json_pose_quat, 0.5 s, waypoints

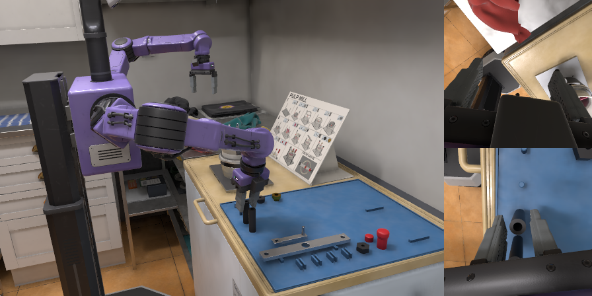R 401 -297 68, -6 25 -97, 98 22 0, 34. L 470 381 292, 0 0 -100, 71 -71 0, 94. Base. Camera 65 -1195 567, 27 91 -32, 95 -30 -5
{"right": {"position": [0.401, -0.297, 0.068], "rotation": [0.102, -0.619, -0.775, -0.081], "gripper": 0.034}, "left": {"position": [0.470, 0.381, 0.292], "rotation": [0.001, -0.923, -0.384, 0.001], "gripper": 0.094}, "base": [0.000, 0.000, 0.000]}

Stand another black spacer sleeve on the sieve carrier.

{"right": {"rotation": [0.102, -0.619, -0.774, -0.082], "gripper": 0.000}}
